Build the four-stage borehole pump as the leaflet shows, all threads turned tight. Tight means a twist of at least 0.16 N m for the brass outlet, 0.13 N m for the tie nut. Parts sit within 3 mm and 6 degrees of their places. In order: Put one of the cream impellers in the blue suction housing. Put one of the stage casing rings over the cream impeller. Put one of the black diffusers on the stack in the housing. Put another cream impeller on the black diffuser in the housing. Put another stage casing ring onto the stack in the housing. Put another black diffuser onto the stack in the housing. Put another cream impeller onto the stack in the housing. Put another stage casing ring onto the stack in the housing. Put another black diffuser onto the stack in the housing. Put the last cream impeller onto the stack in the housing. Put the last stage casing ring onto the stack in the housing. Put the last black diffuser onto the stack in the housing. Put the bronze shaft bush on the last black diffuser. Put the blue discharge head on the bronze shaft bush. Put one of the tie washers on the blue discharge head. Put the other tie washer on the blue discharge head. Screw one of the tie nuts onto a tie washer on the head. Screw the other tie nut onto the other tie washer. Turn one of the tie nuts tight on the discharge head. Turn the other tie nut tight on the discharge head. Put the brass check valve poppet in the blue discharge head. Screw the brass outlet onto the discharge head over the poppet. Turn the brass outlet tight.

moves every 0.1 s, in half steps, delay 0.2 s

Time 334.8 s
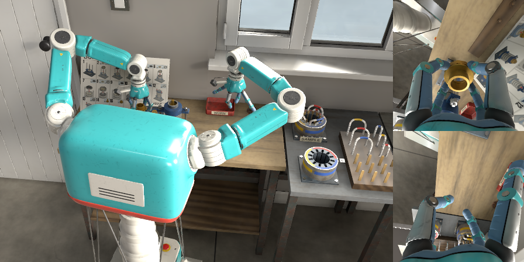C540 R543754593500600500561500580028t500479624i596500609m500521623r404500608e585712536 L448766602499600500408500538048t500530622i530500622m500469622r468500622e378694606

L613450511
L583488507502498499500
L547522504
L518524504501498498500
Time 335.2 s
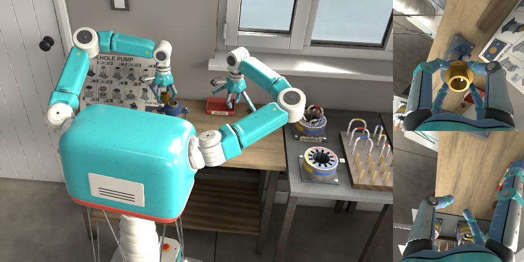C540 R543754593500600500561500579028t500479624i596500609m500521623r404500608e585712536 L473753605499600499407499537048t500530622i530500622m500469622r468500622e402692602

L504506501
hold
hold
hold
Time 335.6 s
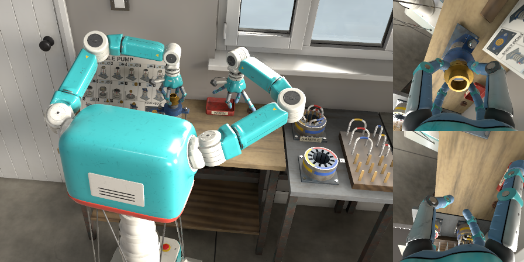C540 R543754593500600500561500580028t500479624i596500609m500521623r404500608e585712536 L479757605499600500407500536048t500530622i530500622m500469622r468500622e408695602

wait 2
L499502498
L499508498
L499510498
L498506499
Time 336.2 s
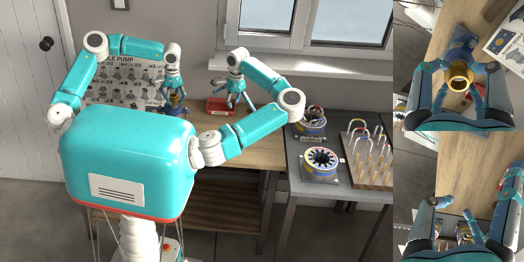C540 R543754593500600500561500579028t500479624i596500609m500521623r404500608e585712536 L479757605500600500407500536048t500530622i530500622m500469622r468500622e408695602

L497504497
L499506498
L499506498
Li468500484m499535481
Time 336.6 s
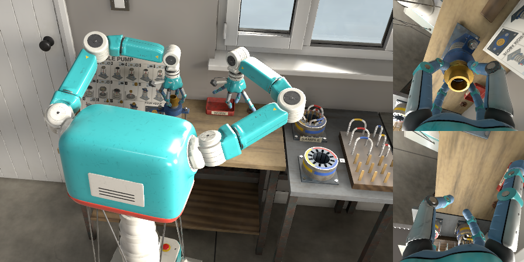C540 R543754593500600500561500579028t500479624i596500609m500521623r404500608e585712536 L479759605500600500407500536048t500530622i530500621m500469622r468500622e408696602

hold
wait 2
L497502497
L497502495503500497500
L497502495
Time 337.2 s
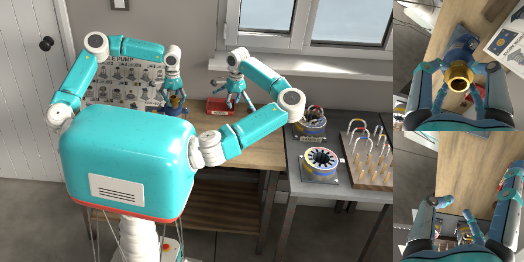C540 R543754593500600500561500580028t500479624i596500609m500521623r404500608e585712536 L479759605500600500407500536048t500530622i529500621m500469622r468500622e408696602

hold
L499494496
hold
L501494498m499535481
Lm499535481
L502494499m499535481
L500494500m499535481
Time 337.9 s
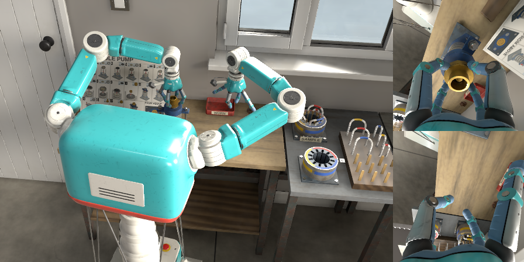C540 R543754593500600500561500580028t500479624i596500609m500521623r404500608e585712536 L479760605501600501407500536048t500530622i530500621m500469622r468500622e407696603

Lm499535481
L498494501m499535481
L496494499m499535481
Lt500476489m498535481
L497494497m498535481
Lm498535481
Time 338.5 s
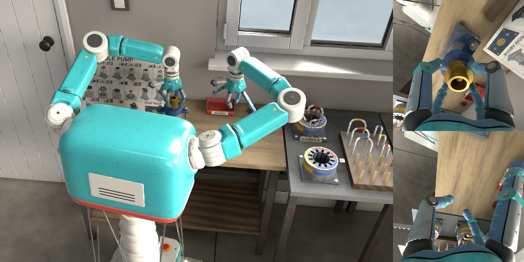C540 R543754593500600500561500579028t500479624i596500609m500521623r404500608e585712536 L479760605501600501407500536048t500530622i530500622m500469622r468500622e407696603

L499496496m498535481
L501496496m498535481
L503498497m498535481
Lm498535481
L499498498m498535481
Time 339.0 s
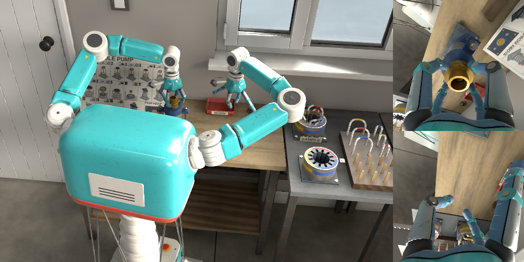C540 R543754593500600500561500579028t500479624i596500609m500521623r404500608e585712536 L479760605501600502407500536048t500530622i530500622m500469622r468500622e407696602

L498500499m498535481
Lm498535481
Lm498535481
Lm498535481
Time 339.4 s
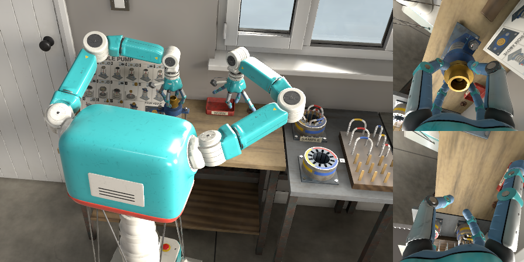C540 R543754593500600500561500580028t500479624i596500609m500521623r404500608e585712536 L479760605501600502407500536048t500530622i530500622m500469622r468500622e407696603

Lm498535481
Lm498535481
Lm498535481
Lm498535481r536501480
Lm498535481
L499498498500508500500m498535481
L499498498500546500500m498535481
L499498498500588500500m498535481
L500498500499608498500m498535481
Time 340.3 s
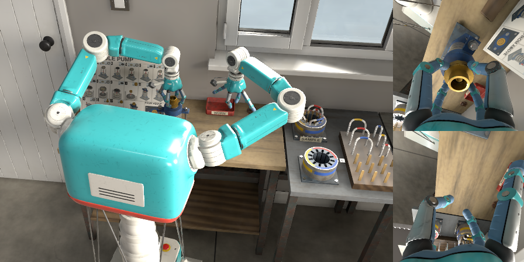C540 R543754593500600500561500580028t500479624i596500609m500521623r404500608e585712536 L479760605501600501408500538048t500530622i530500622m500469622r468500622e407696603

L501498498499612498500i468501485m498535481
L501498498501612498500m498535481r536501480
L503498497499612498500m498535481r536501480
L503498495499612498500m498535481r536501480
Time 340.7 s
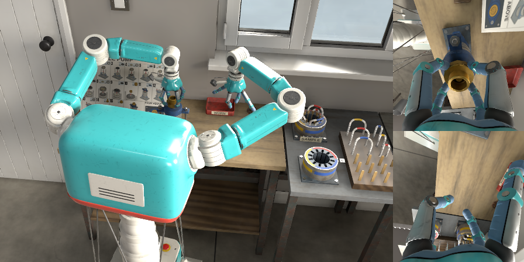C540 R543754593500600500561500580028t500479624i596500609m500521623r404500608e585712536 L479760605501600500458500591048t500530622i530500622m500469622r468500622e406701605

L503498495499612498500i468501484m498535481r536501480
L503498495499612498500i467501484m498535481r536501480
L502498493499612498500i467501484m498535481r536501480
L502498493498612499500i467501484m498535481r536501480
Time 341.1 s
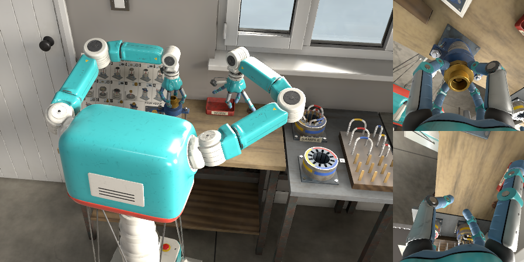C540 R543754593500600500561500580028t500479624i596500609m500521623r404500608e585712536 L479760606501600499539500592048t500530622i530500622m500469622r469500622e407706607

L502498493498612499500i468501484m498535481r536501480
L502498491497612497500i467501484m498535481r536501480
L502498491498612499500m498535481r536501480
L502498491498612499500m498535481r536501480e506508500
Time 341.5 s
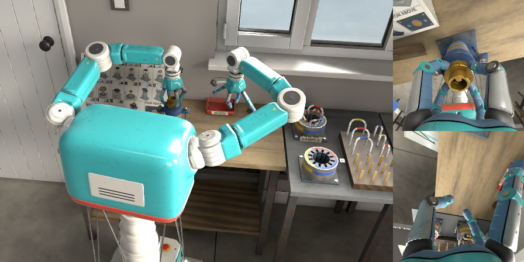C540 R543754593500600500561500580028t500479624i596500609m500521623r404500608e585712536 L479760606500600499595501532048t500530622i530500622m500469622r469500622e407710608

L501498489498612499500m498535481r536501480
L499498490498612499500m498535481r536501480
L499498490498614501500m498535481r536501480
L497498490498614501500m498535481r536501480
